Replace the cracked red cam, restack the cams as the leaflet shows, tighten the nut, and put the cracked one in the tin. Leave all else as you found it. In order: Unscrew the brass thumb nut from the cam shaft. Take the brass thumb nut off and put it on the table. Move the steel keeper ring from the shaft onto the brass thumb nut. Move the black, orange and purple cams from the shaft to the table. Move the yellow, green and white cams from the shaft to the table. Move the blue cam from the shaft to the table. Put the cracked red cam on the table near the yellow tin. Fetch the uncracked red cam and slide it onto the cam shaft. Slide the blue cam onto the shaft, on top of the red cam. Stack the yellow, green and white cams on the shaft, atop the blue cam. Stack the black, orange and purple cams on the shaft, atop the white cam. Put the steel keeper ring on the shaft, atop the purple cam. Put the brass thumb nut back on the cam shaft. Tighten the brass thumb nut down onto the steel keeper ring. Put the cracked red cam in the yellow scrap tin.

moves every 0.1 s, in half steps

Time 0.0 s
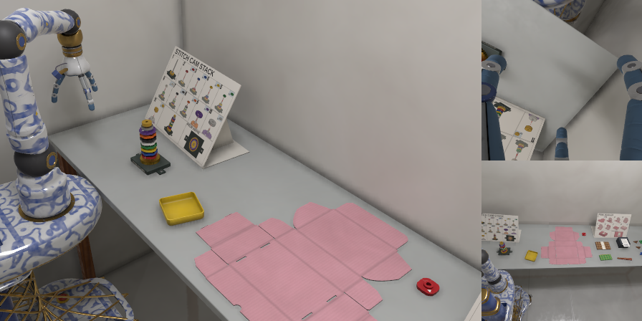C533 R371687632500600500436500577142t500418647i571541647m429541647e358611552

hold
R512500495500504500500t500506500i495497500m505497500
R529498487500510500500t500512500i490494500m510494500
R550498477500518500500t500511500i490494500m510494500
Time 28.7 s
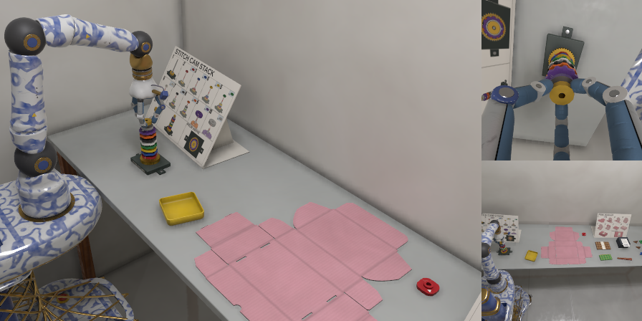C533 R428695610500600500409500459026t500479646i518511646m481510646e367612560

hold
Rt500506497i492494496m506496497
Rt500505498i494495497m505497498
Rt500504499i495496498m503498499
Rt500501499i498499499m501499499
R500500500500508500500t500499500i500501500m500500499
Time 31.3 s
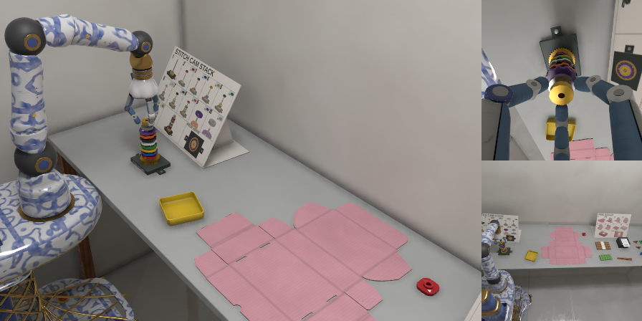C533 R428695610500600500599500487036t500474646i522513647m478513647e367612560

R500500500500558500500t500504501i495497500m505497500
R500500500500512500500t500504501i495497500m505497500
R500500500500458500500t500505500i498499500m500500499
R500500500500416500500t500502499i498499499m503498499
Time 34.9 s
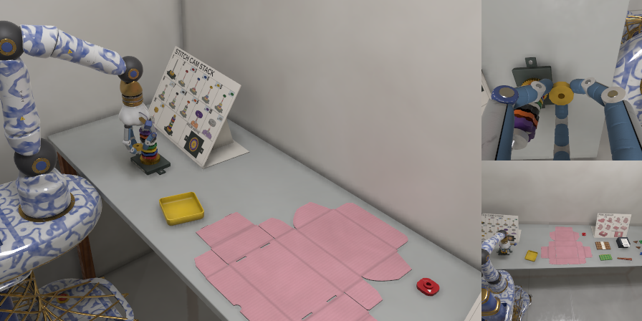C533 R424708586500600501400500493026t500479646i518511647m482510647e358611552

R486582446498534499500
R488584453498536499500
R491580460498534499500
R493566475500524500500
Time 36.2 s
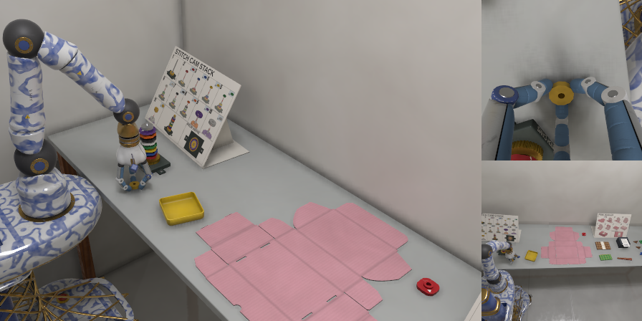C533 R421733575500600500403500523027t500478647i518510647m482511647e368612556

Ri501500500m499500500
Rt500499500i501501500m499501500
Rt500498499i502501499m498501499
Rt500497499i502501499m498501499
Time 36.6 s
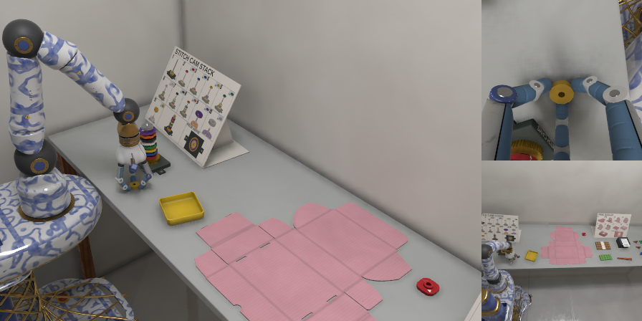C533 R421732575500600500403500523031t500476646i520511647m480512647e368611556

Rt500494500i506503500m495503500
Rt500496501i505503500
hold
R500496500t500498500i502502500m497501500
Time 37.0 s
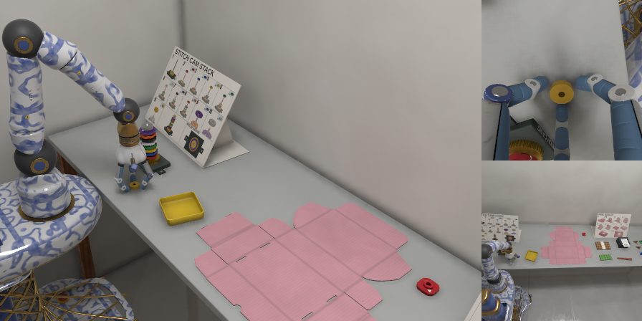C533 R421732575500600500403500523041t500471647i525514647m475514647e368611556

R500478500500502500500t500495500i504503500m495502500
R502458501500506500500
R513438506500516500500
R527422516500526500500
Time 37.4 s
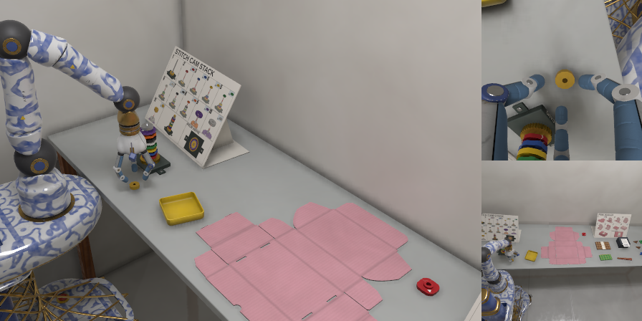C533 R423721576500600500405500532050t500467647i529517647m471516647e362611553

R536416527500532500500
R541416539500534500500
R540422551500534500500
R532430561499534502500
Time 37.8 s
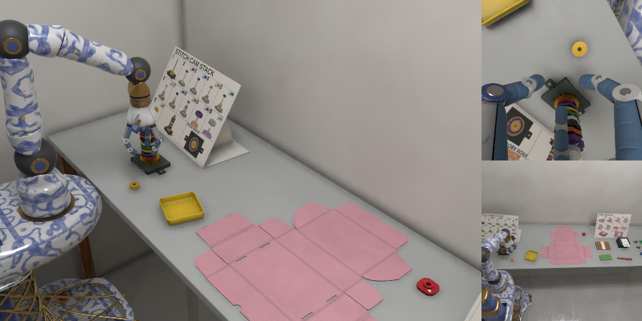C533 R431703586501600500417501555051t500466647i529517647m471516647e361611554

R520438574501534502500
R508450583502534501500
R490468585500532500500
R479486579500530500500
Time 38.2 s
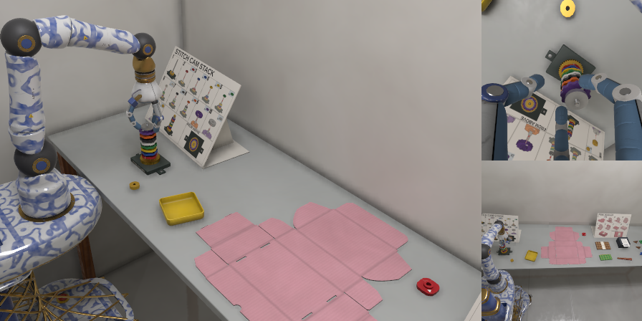C533 R431694604500600499433501574051t500466647i529517647m471516647e366611558

R479502559502522501500
R484514535502514501500
R490524514
R497528503
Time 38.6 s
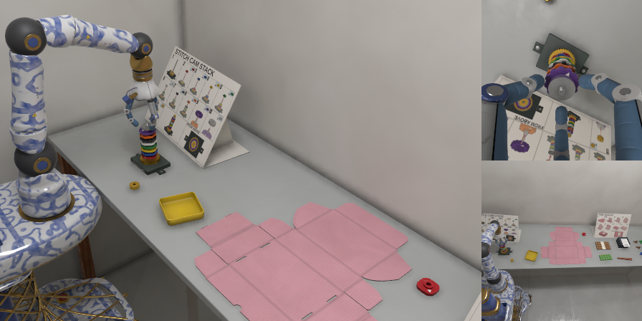C533 R428697610500600500440500580051t500466647i529517647m471516647e368612560

R500518500
hold
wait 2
Rt500503500i497498500m504498500
Rt500505500i495497500m505497500
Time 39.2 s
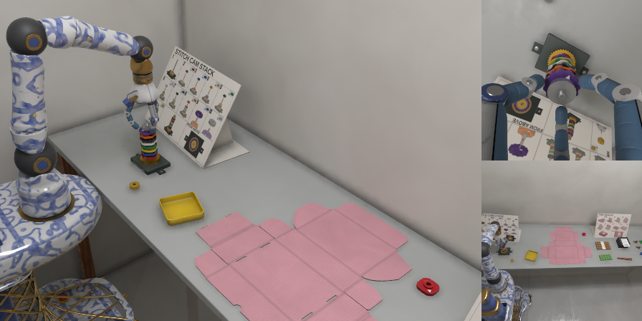C533 R428699610500600500440500580050t500467647i528517647m471516647e368612561

Rt500505500m505497500
Rt500505500i495497500m506497500
Rt500505500i495497500m506497500
Rt500505500i495497500m505497500
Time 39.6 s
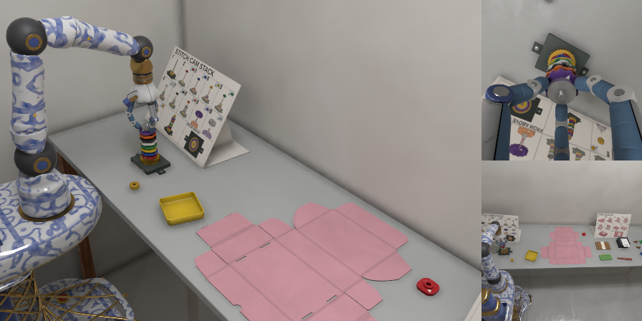C533 R428699610500600500440500580036t500473647i523513647m478513647e368612561

Rt500505500i499499500m501499500
Rt500503499i496497498m505497498
Rt500506497i491495496m510495495
Rt500504498i493496497m508496497
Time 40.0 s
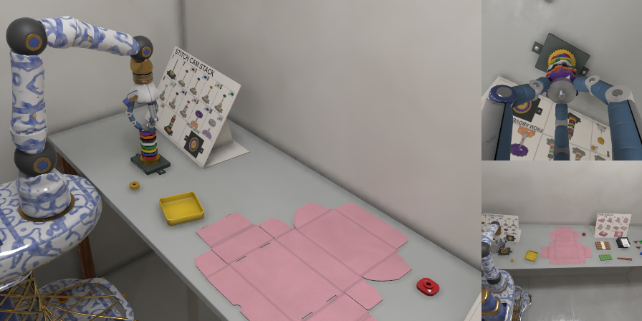C533 R428699610500600500440500580034t500475647i522512647m479512647e368612561

R500496500m507496497
R500482500
R500468500500502500500
R499468496500504500500
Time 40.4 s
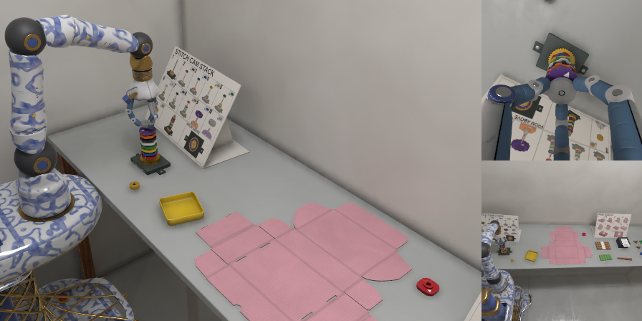C533 R428695610500600500441500580033t500475647i522512647m479512647e367612560

R498476485500506500500
R492492462500514500500t500506498i492497497m507495497
R488508440500524500500i491496496m508495496
R487526430500530500500t500507497m509495496
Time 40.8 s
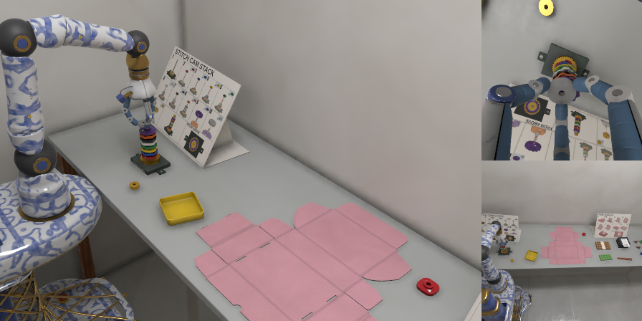C533 R427693604500600500447500585033t500475647i522512647m479512647e362611556

R485542427500534500500
R486556432498534501500
R486564438498534501500
R489568445500534500500
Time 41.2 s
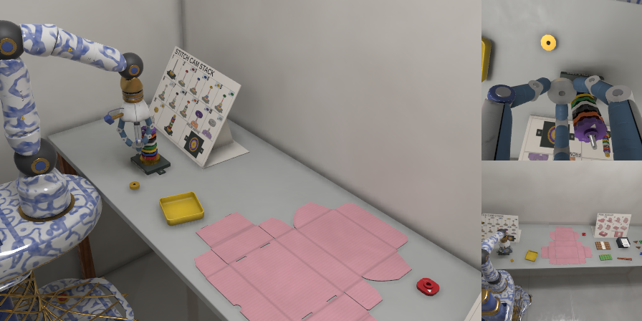C533 R424706587500600500474500597033t500475646i522512646m479512647e358611552

R488572447500534500500
R490574456498532499500
R491572464498530499500
R494558476498524499500
